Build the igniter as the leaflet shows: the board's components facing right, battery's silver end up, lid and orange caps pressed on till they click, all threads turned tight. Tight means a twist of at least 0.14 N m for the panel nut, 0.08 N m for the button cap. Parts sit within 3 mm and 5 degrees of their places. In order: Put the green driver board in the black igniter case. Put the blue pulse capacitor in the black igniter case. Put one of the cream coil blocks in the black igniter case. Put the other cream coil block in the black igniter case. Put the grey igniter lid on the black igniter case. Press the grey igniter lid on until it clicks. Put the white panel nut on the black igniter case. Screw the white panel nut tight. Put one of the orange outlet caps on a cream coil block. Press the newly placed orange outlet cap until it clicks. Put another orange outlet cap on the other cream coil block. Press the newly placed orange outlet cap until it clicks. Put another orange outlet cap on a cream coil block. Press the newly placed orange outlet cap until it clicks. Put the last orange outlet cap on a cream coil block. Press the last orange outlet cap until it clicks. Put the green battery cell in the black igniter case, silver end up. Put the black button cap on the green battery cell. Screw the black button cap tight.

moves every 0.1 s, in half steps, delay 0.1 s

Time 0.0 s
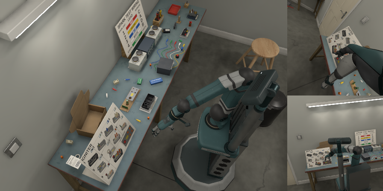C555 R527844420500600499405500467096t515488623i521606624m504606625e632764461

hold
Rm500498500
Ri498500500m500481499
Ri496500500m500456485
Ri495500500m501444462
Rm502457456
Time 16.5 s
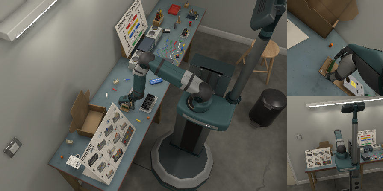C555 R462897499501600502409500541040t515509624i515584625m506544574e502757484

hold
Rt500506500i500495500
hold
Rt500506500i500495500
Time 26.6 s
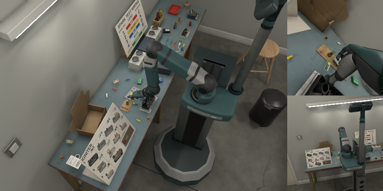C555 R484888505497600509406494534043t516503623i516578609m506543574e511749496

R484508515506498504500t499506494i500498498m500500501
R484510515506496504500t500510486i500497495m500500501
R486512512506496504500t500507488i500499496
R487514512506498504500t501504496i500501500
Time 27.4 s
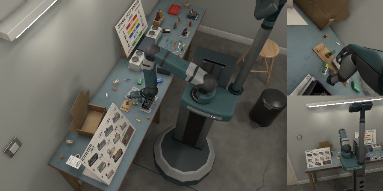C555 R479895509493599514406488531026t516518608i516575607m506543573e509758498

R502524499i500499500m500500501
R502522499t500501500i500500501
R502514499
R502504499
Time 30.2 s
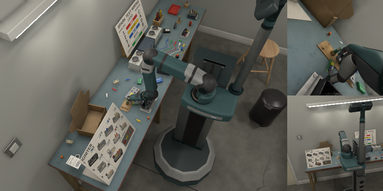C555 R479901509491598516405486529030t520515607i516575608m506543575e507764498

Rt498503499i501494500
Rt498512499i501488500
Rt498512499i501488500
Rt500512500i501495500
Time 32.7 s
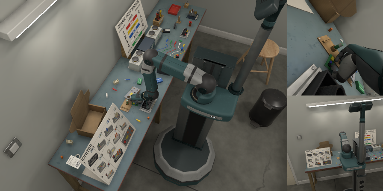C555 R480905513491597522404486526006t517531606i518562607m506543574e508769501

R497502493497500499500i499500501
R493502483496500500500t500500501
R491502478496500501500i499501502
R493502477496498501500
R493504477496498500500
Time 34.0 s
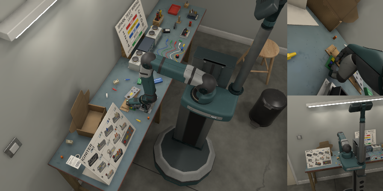C555 R476904502489598514404486526006t518532606i518563608m506543574e504768493

R499478492498500501500i500499500
R496478484496500501500
R494484481496500501500t499494500i499504499
R495490487t498488501i499513499
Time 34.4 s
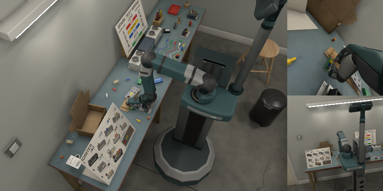C555 R475900499489599512404486526007t518532607i518563609m506543574e504764491

hold
Rt499491501
Rt500496499
hold
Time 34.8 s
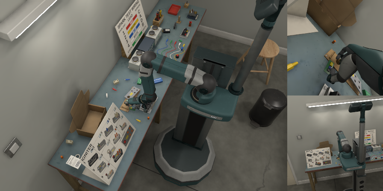C555 R475899498488599511404486526025t516519608i517576608m506543574e504763491

Rt500499499
hold
hold
R500510500501498497500t500501500i500499500
R501518502t500503499i500496499m500500497
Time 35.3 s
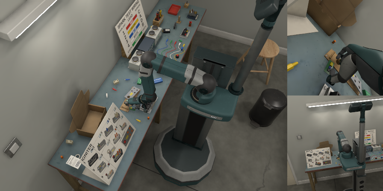C555 R475900498489599511404486525027t516518606i517576608m506543574e504764491

R501518502502498499500t500501500i500499500m499500500
R500512500t500503500i500497500m500500499
R500510500t500500501i500500501m500500501
R500510500m500500501
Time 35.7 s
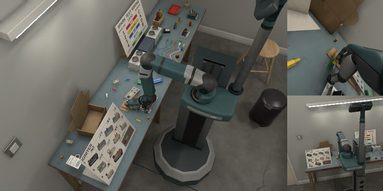C555 R475903499489599512404486524023t516521606i517573608m506543573e504767491

R500508500t500499500i500501500
R500508500
hold
hold
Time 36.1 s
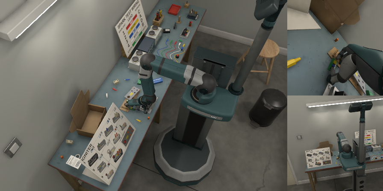C555 R475904499489599512404487524024t516520606i516574608m506543574e504768491

hold
R501502497499502503500
R501500497497504503500t500499500
R500500496493508503500
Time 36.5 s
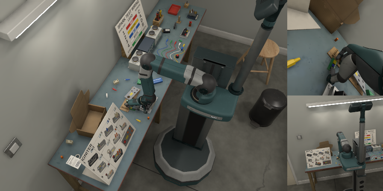C555 R475904499489599511404487526024t516520606i516574608m506543574e504767491

R500500496488512503500
R499504496
R499506498497504503500
R500504500
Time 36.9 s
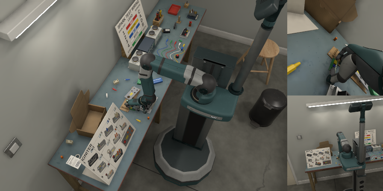C555 R475905498488599506406487532025t517519606i516574608m506543574e504768491

hold
R500502500
Rt500501500
hold
hold
Rt500504500
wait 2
Rt500499500i500498499
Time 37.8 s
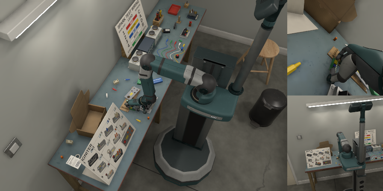C555 R475905498488599506406487532022t517522606i516575608m506543574e503768491

Rt500501500i501496499m500500497
hold
Rt500502500i500496500m500500497
Rt500503500i500497500m500500497
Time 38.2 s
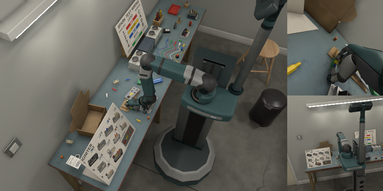C555 R475905498488599506406487532020t516522606i517571607m506543572e503768491

Rm500500497
Rt500503500i500498500m500500497
Rm500500497
Rt501503500i501497500m500500497
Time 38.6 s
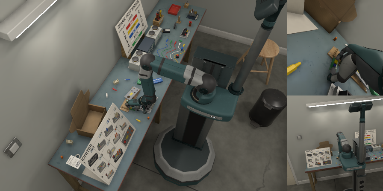C555 R475905498488599506406487532018t516523606i517570607m506543568e503768491

Rm500500497
R500500500t501503499m500501498
R500496500i500497499
R500492500
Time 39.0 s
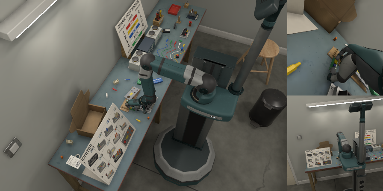C555 R475904498488599506406487532018t517524606i518570608m506544565e504768491

R500488500
R500486500
R500486500
R500488500
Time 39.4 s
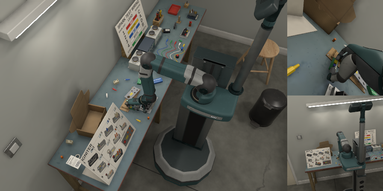C555 R475902498488599506406486532018t517524606i517570607m506544565e504765491

hold
hold
hold
R500480500
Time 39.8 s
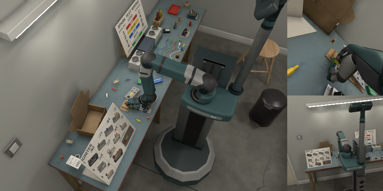C555 R475901498488599506406487532018t517524606i517570607m506544565e504765491

R500460500
R498450501499500498500
R497448503499500496500
R494442507500500494500
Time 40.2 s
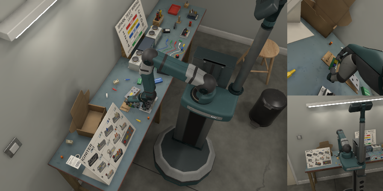C555 R475891498489599506406488532018t517524606i517570607m506544565e507754490

R491438510498500490500
R491440510497500488500
R489446511497500488500
R492468507
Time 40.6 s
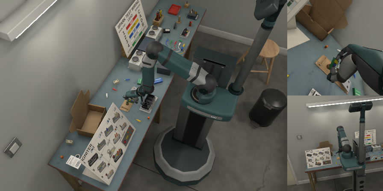C555 R473879500496600504405495532018t517524606i517570607m506544565e513740489

hold
R500498500
Rt499503500
hold
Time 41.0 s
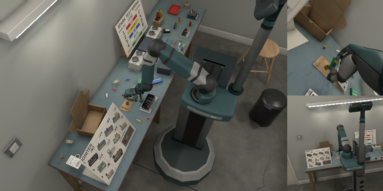C555 R473877501497600504405496532018t517524606i517570607m506544565e514738489

B497500500
B492500500
B485500501
B479500502
